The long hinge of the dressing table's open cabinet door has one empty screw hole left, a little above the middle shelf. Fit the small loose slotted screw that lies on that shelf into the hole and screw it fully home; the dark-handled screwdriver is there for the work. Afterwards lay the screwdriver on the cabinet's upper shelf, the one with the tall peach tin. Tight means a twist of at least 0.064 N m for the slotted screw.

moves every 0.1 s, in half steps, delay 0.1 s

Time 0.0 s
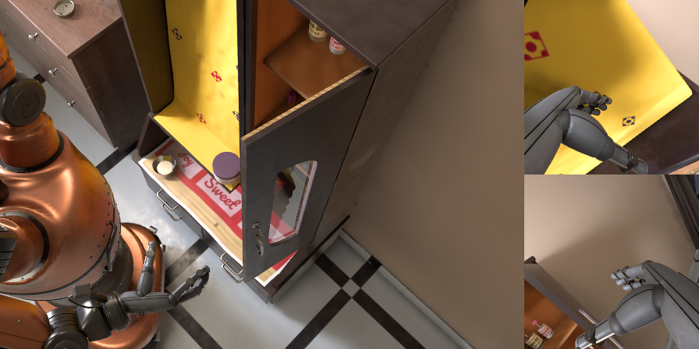C567 R469737306542505591590505458081t513490603i518589604m503590605r489590602e366692291 L449733478580498440441481422081t513510603i518411604m503411605r489410602e366691429

hold
Lm500501500
Li498500500m500516499r500509501
Li496500500m500537488r500536496
Li496500500m501548468r502554473
Li497500500m502537463r502546457
Lm502517472r502523461
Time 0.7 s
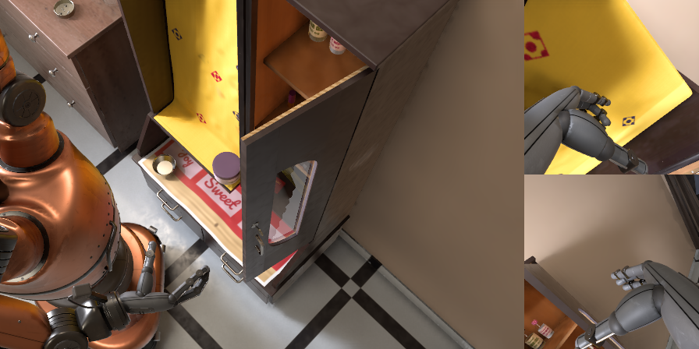C567 R469737306542505591590505458081t513490603i518589604m503590605r489590602e366692291 L449733478580498440441481422063t513510603i514411604m504459579r491462580e366691429

Lr501505479
Lm500502494
Lm500501495r500500496
R500502500 L500502500r500499496
R500508500e500508500 L500508500e500508500
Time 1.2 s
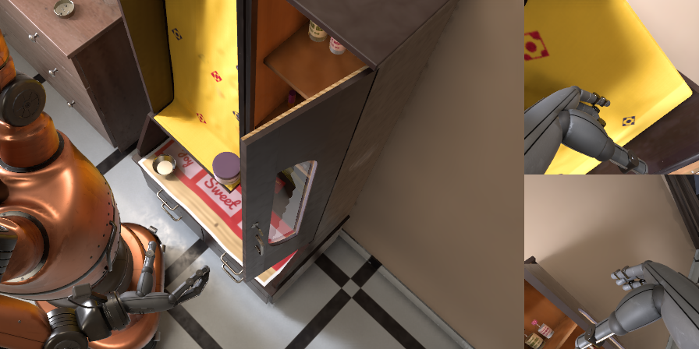C567 R469737306542505591590505458081t513490603i518589604m503590605r489590602e366692290 L449733478580498440441481422061t513511603i513411604m505464563r492467557e366691429

R500518500e500520500 L500518500e500520500
R500526500e497530501 L500526500e498528499
R500532500e497536501 L500532500e498536499
R500540500e500540500 L500540500e500540500
R500550500e505542498 L500550500e503542504
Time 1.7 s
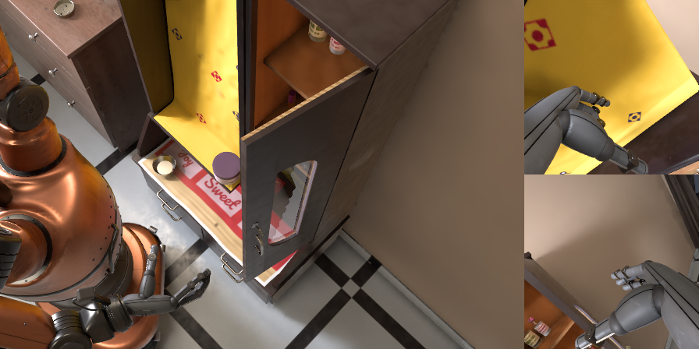C567 R469744306542505591590505458081t513490603i518589604m503590605r489590602e366697290 L449740478580498440441481421061t513511603i513411604m505464562r492466555e365696429

R500552500e505542498 L500550500e504542505
R500548500e503542499 L500548500e503542504
R498542499e500542500 L498542499e500542500
R498540499e500542500 L498540499e498542499
R500542500e500542500 L500540500e500542500
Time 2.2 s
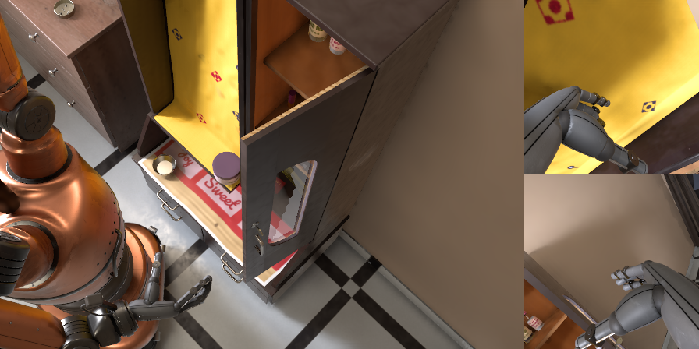C567 R468758306542505591590505458081t513490603i518589604m503590605r489590602e367711290 L449754478580498440441481422061t513511603i513411604m505464562r492466555e366710430

R500544500e500542500 L500542500e500542500
R500540500e500542500 L500540500e500542500
R500540500e500542500 L500540500e500542500
R500540500e500542500 L500538500e500542500
R500542500e500542500 L500542500e500542500
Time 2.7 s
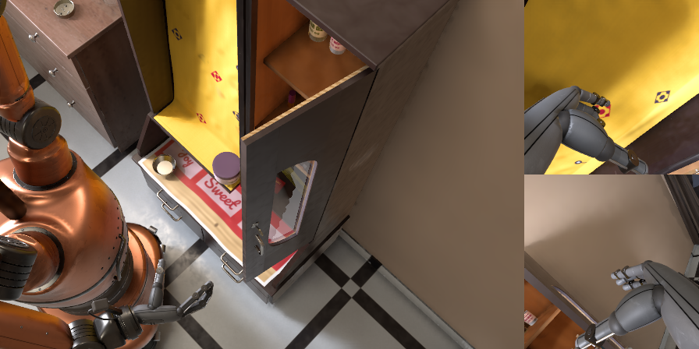C567 R469769306542505591590505458081t513490603i518589604m503590605r489590602e367722290 L449765478580498440441481422061t513511603i513411604m505464562r492466555e366721430

R500540500e500542500 L500540500e500542500
R500540500e497542501 L500540500e500542500
R500540500e500542500 L500540500e500542500
R498542499e500542500 L498542499e500542500
R500540500e500542500 L500540500e500542500
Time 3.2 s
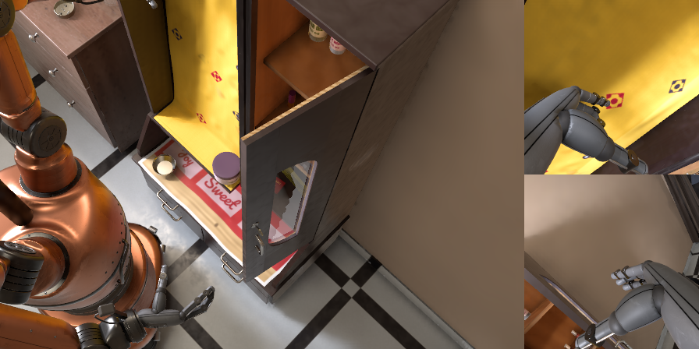C567 R469779306542505591590505458081t513490603i518589604m503590605r489590602e367731290 L449775478580498440441481422061t513511603i513411604m505464562r492466555e366730430

R500540500e500542500 L500540500e500542500
R500540500e500542500 L500540500e500542500
R500544500e500542500 L500544500e500542500
R500544500e500542500 L500544500e500542500
R500542500e500542500 L500542500e500542500
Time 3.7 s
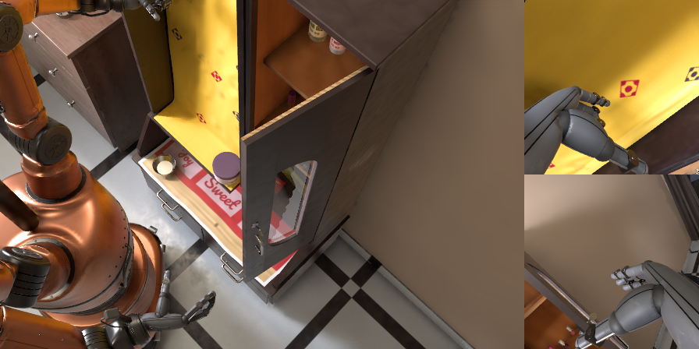C567 R469791306542505591590505458081t513490603i518589604m503590605r489590602e367743290 L449787478580498440441481422061t513511603i513411604m505464562r492466555e366742430

R500538500e497542501 L500538500e498542499
R498540499e497542501 L498540499e498542499
R498540499e499542502 L498540499e500542500
R500538500e497542501 L500536500e499540497
R500530500e492540502 L500528500e497540494
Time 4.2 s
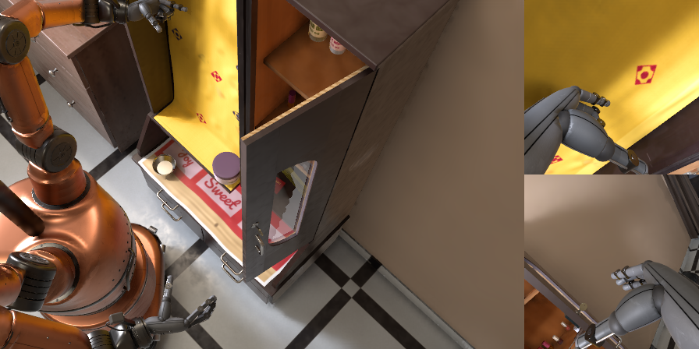C567 R468802306542505591590505458081t513490603i518589604m503590605r489590602e367754290 L449798478580498440441481422061t513511603i513411604m505464562r492466555e366753430

R500520500e494530503 L500520500e497530496
R500510500e497514501 L500512500e500514500
hold
hold
hold
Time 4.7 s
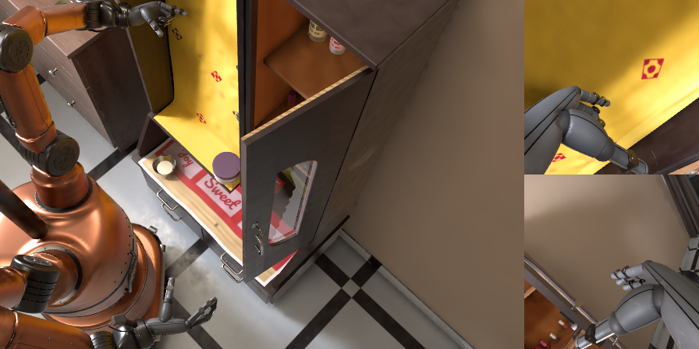C567 R469806306542505591590505458081t513490603i518589604m503590605r489590602e366760290 L449802478580498440441481422061t513511603i513411604m505464562r492466555e365759429

hold
R496524537508492506500t500504501i500496501m500495500r500495500 L512508461502502505500t500496501i500504501
R492546573515482515500t500512501i500488501m500488500r500488500 L526516423505506512500t500491500i499510498
R491556588517478518500t500511501i500487501m500488500r500488500 L531518403508506515500t500489497i500512495
R493554589516478517500t500513500i500488500m500488500r500489500 L532520406508506515500t500487490i500514487
R498550592511478517500t500511500i500490500m500488500r500488500 L531520408506506514500t500488487i500511488
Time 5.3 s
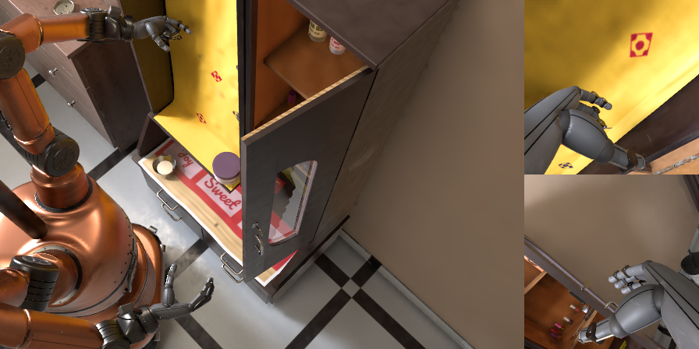C567 R467815321530499595594519470065t513500605i518577606m503578605r490579602e375761288 L454805462578507438440479423044t513501603i513423601m505464562r492466555e360758422

R503550592510478519500t500512500i500489500m500488500r500488500 L532520406506506514500t500489489i500510492
R505554589507480522500t500502500i500497500m500495500r500494500 L532518406505506516500t501489494i501510497
R501558587505480521500t500511499i500495499m500498499r500496500 L533518404505506516500t501489498i502512500
R499558586505480521500t500503500i500496500m500495500r500496500 L531518405506506514500t501488499i501510500
R502558585504480522500t500504500i500495500m500495500 L531520405506508514500t501491500i501505500e500498487
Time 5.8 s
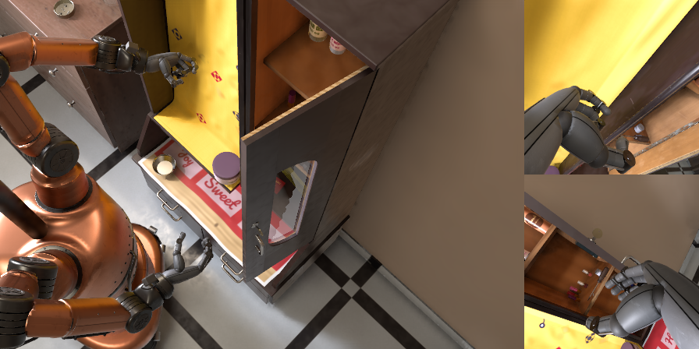C567 R467827343514496599593535489045t513511605i518567605m503568605r490567602e390764288 L462810439573520434439474425021t514485591i514439591m505464562r492466555e356757417

R508558586502482522500t500501500i500499500m500499500 L532520406506508514500i500503500
R513558586501484519500t501518496i500491498m500497499 L536520408508506515500t499503500i500503499
R514556587500484516500t500501500i500499500m500499500 L539522414512506520500t500498498i502511496m500500498r500500498
R515554585501484514500t501509498i500494499m500496499 L541524424515508524500t500499500i500501500m500499500r500500501
R513546577504488514500t500492502i500504501m500500501 L535522451515508522500r500500501
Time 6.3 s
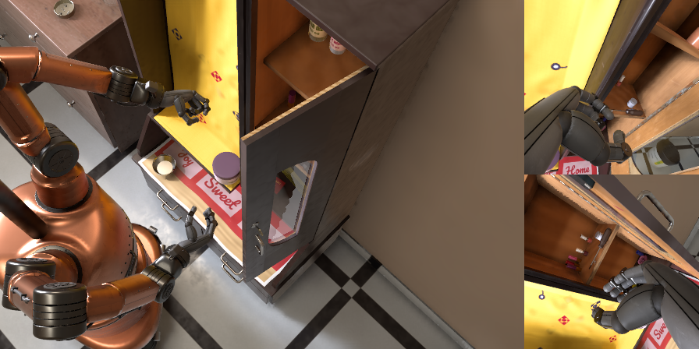C567 R469845369496494600585553506026t513522603i518559605m503562605r490563602e418775295 L471817412563538432439471426008t514477590i516450590m505464561r492466555e361757418

R511540565503492511500 L531514480517504516500i499495502r500500501
R508538561503492511500 L528512495518502517500m500500501e536514560
R514540571507492513500 L531518501523504521500e545514556
R521546584509492514500 L535526503527508526500
R528550588513494514500 L538524509527506526500
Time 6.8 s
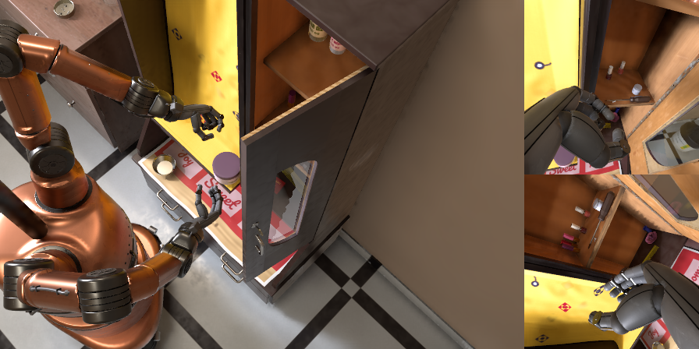C567 R472856389488488599577562517034t513516605i518562605m503563606r490563602e434787305 L479823408551561439441473424008t514475591i515446591m505463562r492466556e372760430

R532546588517498514500 L535520510526506523500
R539542587521502516500 L535520507528506524500
R547538582523506517500 L536522508527506526500
R546530566521508516500e534578539 L536522508527506526500
R540522549518508512500 L536522508526504523500
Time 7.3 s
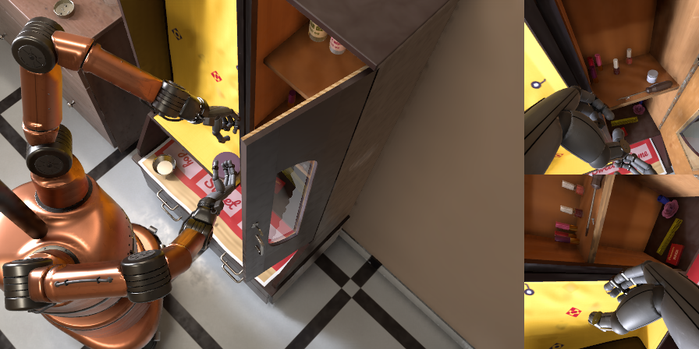C567 R483868411491469595568568529034t513516605i518563605m503563606r490563602e447809318 L489830411530584455441479422008t514475591i515446591m505463562r492466556e390763433

R530514530513508509500 L535522507527504521500
R521510520510506507500 L536524508528506524500
R512504511 L536524508528506524500
R503502504502502501500 L537524506528506524500
R498498499 L537522506528506524500
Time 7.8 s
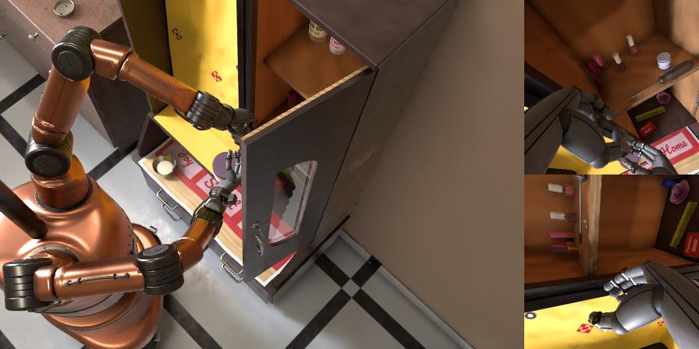C567 R489871418498460592565569532034t513516605i518563605m503563606r490563602e449817322 L498837414508597477441486420008t514476591i515446591m505463562r492466556e410770430

L536524508528506524500
L536526508526504523500
L536526506526504523500
L536526508528506524500
L536526508528506524500
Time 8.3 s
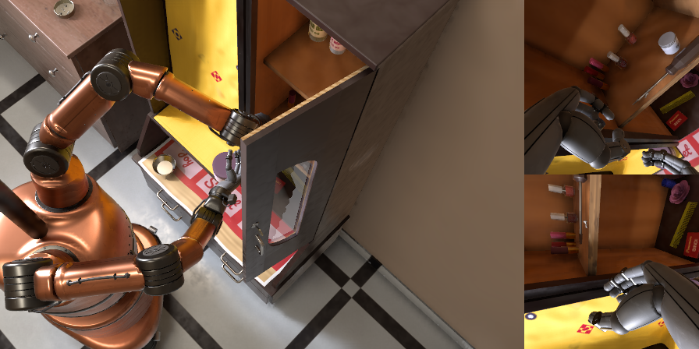C567 R489870418498460592565569532034t513516605i518563605m503563606r490563602e449817322 L506843417487599499440492421008t514476591i515446591m505463562r492466556e425780424

L536526508528506524500
L537528506526506523500
L538536509526506523500
L540544515526506523500
L534550516521504516500
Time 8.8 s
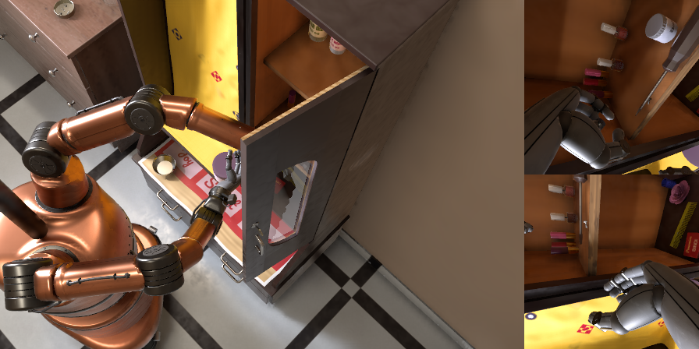C567 R489870418498460592565569532034t513516605i518563605m503563606r490563602e449817322 L517852420464589527436498423008t514476591i515446591m505463562r492466556e444804407

L527548517513502509500
L518538517507502504500
L512530511
L506516506
hold
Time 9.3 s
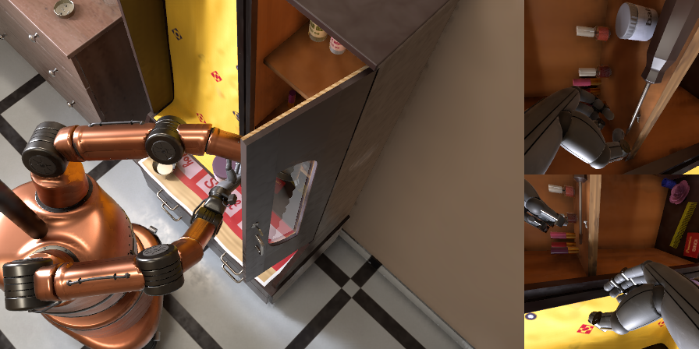C567 R489870418498460592565569532034t513516605i518563605m503563606r490563602e449817322 L522862424459584536435500424008t514476591i515446591m505463562r492466556e449817402

hold
L500498500
hold
L500502500
L502510496
L504522493
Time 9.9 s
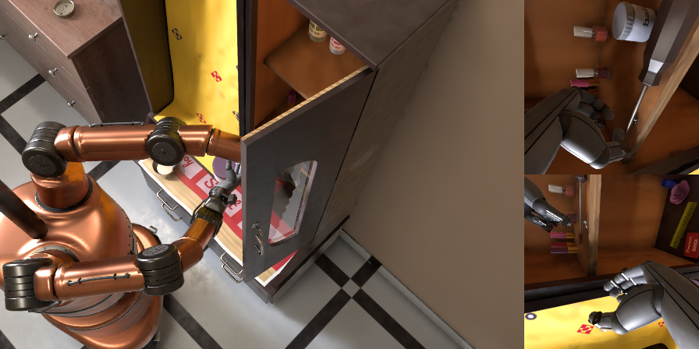C567 R489870418498460592565569532034t513516605i518563605m503563606r490563602e449817322 L523863424459584536435500424008t514476591i515446591m505463562r492466556e449818402

L501524494
L499522497
L500514500
L500512500
L500508500
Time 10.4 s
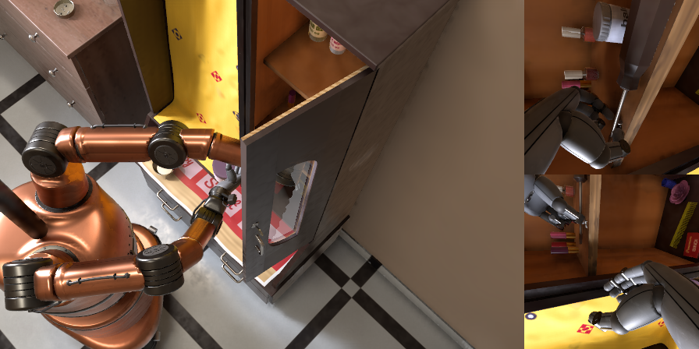C567 R489870418498460592565569532034t513516605i518563605m503563606r490563602e449817322 L523869423459584536435500424008t514476591i515446591m505463562r492466556e450821402

hold
L500502500
hold
L498500499
hold
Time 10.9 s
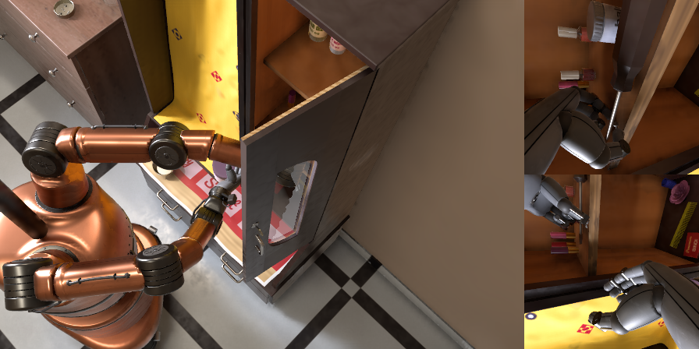C567 R489870418498460592565569532034t513516605i518563605m503563606r490563602e449817322 L524870423459584536435500424008t514476591i515446591m505463562r492466556e450822402

hold
Lt500495500i500505500
hold
hold
Li501505500
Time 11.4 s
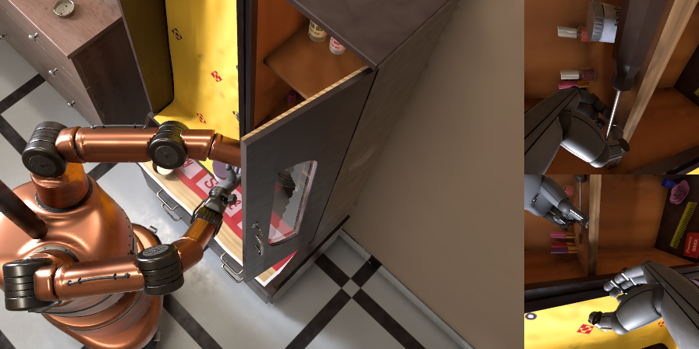C567 R489870418498460592565569532034t513516605i518563605m503563606r490563602e449817322 L523870423459584536435500424004t514472591i515449592m505463562r492466556e450822402

Lt500498500i500505500
hold
Lt500497500i500505500
Lt500496500i500499500
Lt500499499i500501499
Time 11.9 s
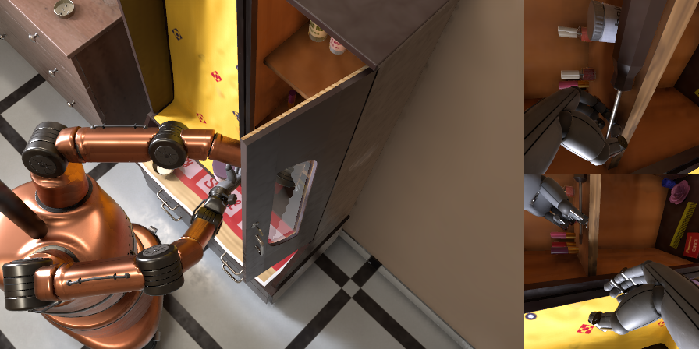C567 R489870418498460592565569532034t513516605i518563605m503563606r490563602e449817322 L523870423459584536435500424000t514470591i516454592m505463562r492466556e450821402

Lt501497497i501504497m500500498r500500498
Lt501499498i501504498m500500497
Lr500500497
Lm500500497
Lr500500498
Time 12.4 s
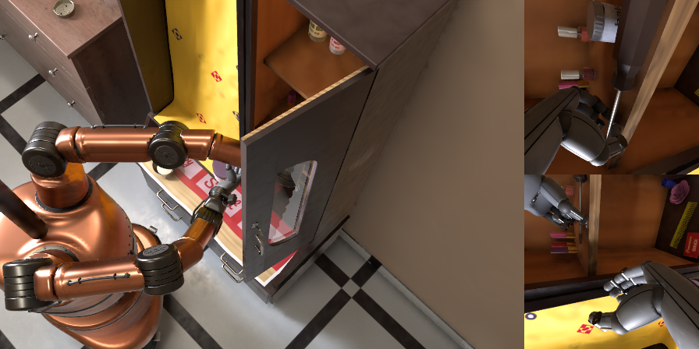C567 R489870418498460592565569532034t513516605i518563605m503563606r490563602e449817322 L523870423459584536435500424000t515469590i516455591m505463560r492466554e450821402

Lm500500498r500499498
L499500502
L490498510
L480498521
L474498527
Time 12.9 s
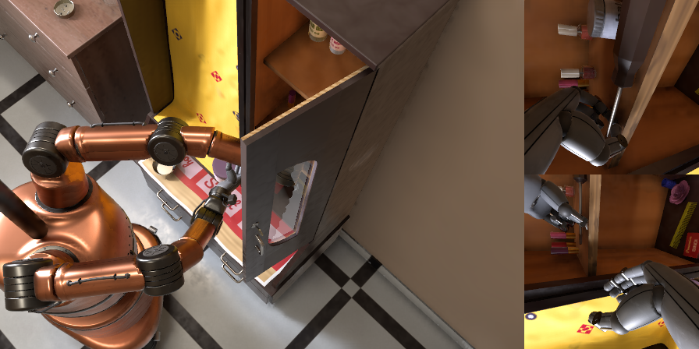C567 R489870418498460592565569532034t513516605i518563605m503563606r490563602e449817322 L521870425459584536434500424000t515469590i516455592m505463557r492465551e449816406

L472498526
L473498524
L472498526
L474498527
L476498523e486470517
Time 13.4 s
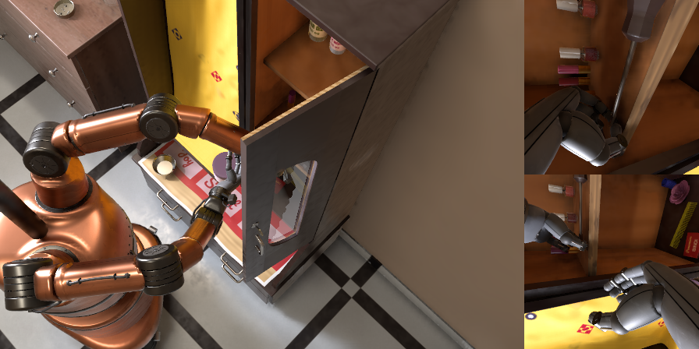C567 R489870418498460592565569532034t513516605i518563605m503563606r490563602e449817322 L515869432459584536434500425000t515469590i516455592m505463557r492465551e445807413

L483494516
L492486507
L495484504
L496482503
L497480501
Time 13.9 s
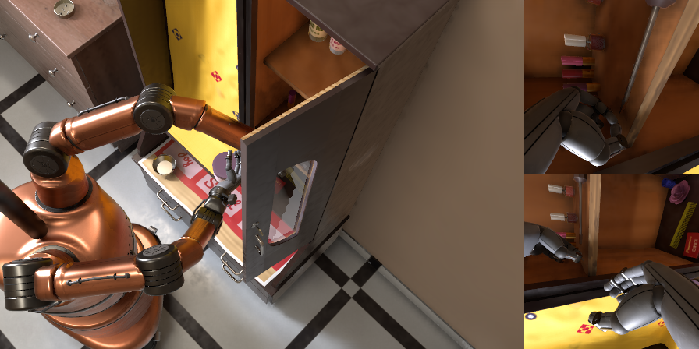C567 R489870418498460592565569532034t513516605i518563605m503563606r490563602e449817322 L512867435459584536435500424000t515469590i516455592m505463557r492465551e442802416

L500482500
L500488500
hold
hold
hold
R509502496503504499500t500507500i500490500m500494500r500489500 L510472490494496494500
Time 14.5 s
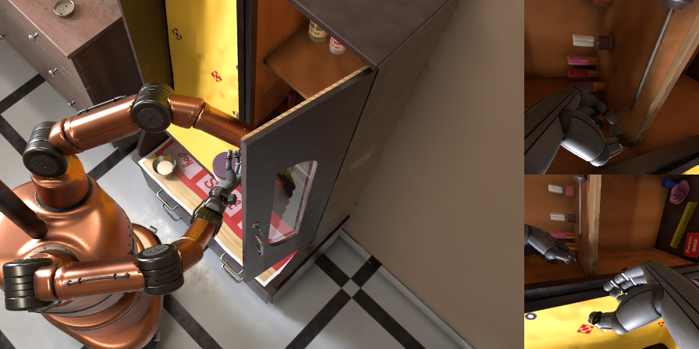C567 R489870418498460592565569532034t513516605i518563605m503563606r490563602e449817322 L512864435459584536435500424000t515469590i516455592m505463557r492465551e442800416

R519504490505510498500 L518448480487492486500
R522504485508512498500t500507500i500494500m500494500r500494500 L519450478481488481500
R521504486508512498500t500506500i500496500m500494500r500497500 L516468479478484477500t499499500
R523506487508514498500t500505498i500497499m500498499 L516482483477484474500
R523506487508514498500t501515495i500490497m500495498 L515488485476484473500
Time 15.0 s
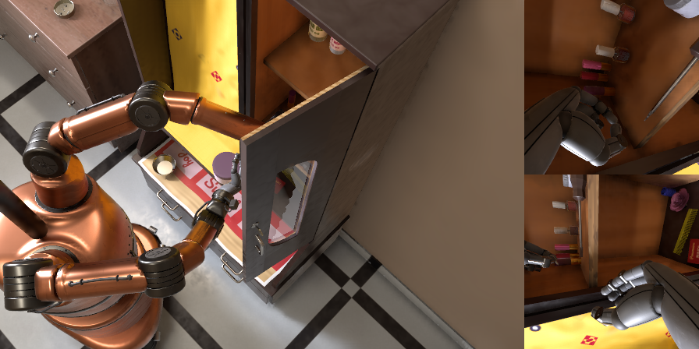C567 R494871415505455589569566530017t513525605i518554606m503555606r489554603e450821321 L516855429470594519443498418000t514469590i516455592m505463557r492465551e440797417

R521506486508512498500t499501500i500499500m500498500 L513490484475484475500
R521504486506512497500t499498501 L512490482475484475500
R521506486506512497500 L512490482476484473500
R521504486508512498500 L511490483476484473500
R521504486508512498500i500501500 L513490484477484476500
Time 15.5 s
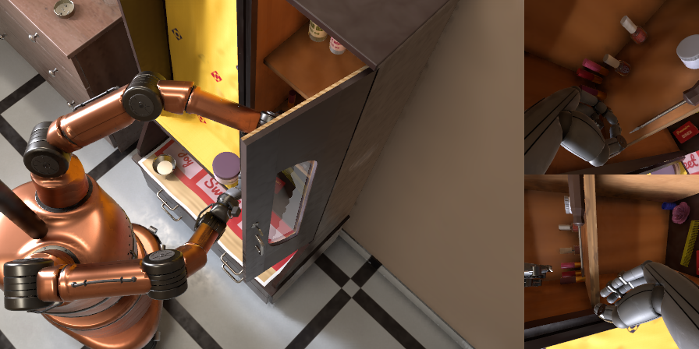C567 R501873411514448584574562526012t512527604i518551605m503552605r489553603e451827321 L521853424493600494454491412000t514469590i516455592m505463557r492465551e436793422

R521506486508512498500 L513492484477484476500
R523506487508514498500 L513492484476484473500
R522504489508512498500 L511492483476486473500
R522504489508512498500 L511492483476486473500
R521504486506512497500 L512492482475484475500
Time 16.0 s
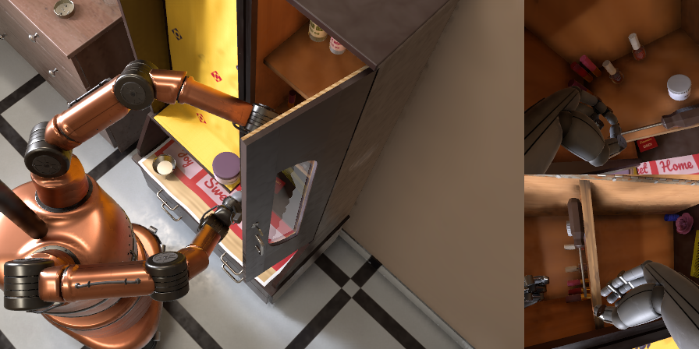C567 R507874408522442578578559522013t512527604i518552605m503552605r489553603e451833322 L525851419518594473464480409000t514469590i516455592m505463557r492465551e432788427

R521506486506512497500 L512492482475484475500
R523504487508512498500 L511492483477484474500
R523506487508512498500 L511494483477484474500
R521504486508514498500 L512494482476484473500t501499500
R521506486508514498500 L513494480475484475500
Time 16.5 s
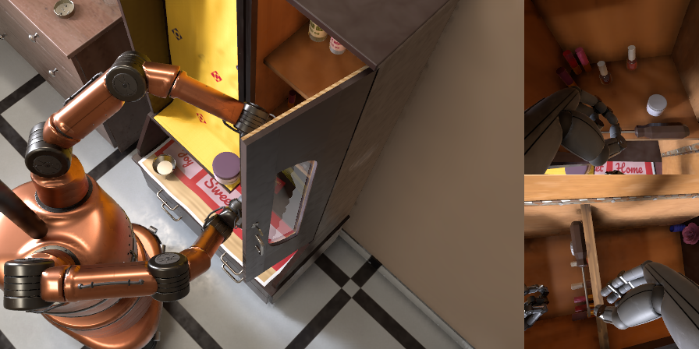C567 R513875404528437572582555517013t512527604i518552605m503552605r489553603e451838323 L529849414542581459471469409000t514469590i516455592m505463557r492465551e429785429

R523504487508512498500 L513492480475484475500
R523506487508512498500 L512494482477484474500t501498499i500501500
R521506486506512497500 L512496482477484474500t500498499
R520506488506512497500 L513494480476484473500t500498499i500501500e497488476
R522504489508512498500 L515494481476484473500t500498499m500500499r500500499e499488468
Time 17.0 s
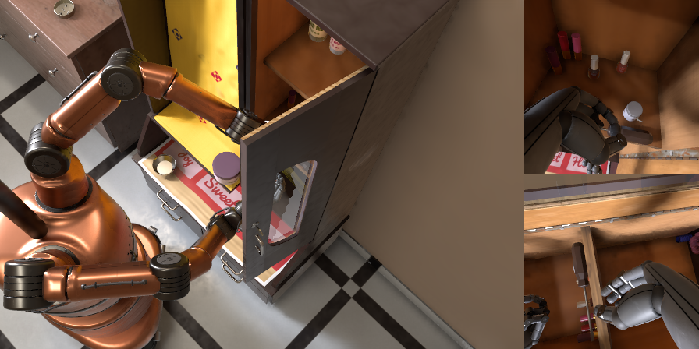C567 R519877401534431564585552511013t512527604i518552605m503552605r489553603e451844325 L533847409565558451475455414000t515468590i516457591m505463557r492465551e426783428

R522504489508512498500 L513494480476484473500t500497499i500502499
R523504487508512498500 L513496480475484475500m500500498r500499498
R523504487508514498500 L514496478475484475500t500499500i500501500
R520506488507512499500 L513496480475484475500r500499500
R517506489505510498500 L513496480476482473500t500499500m500500501r500501501
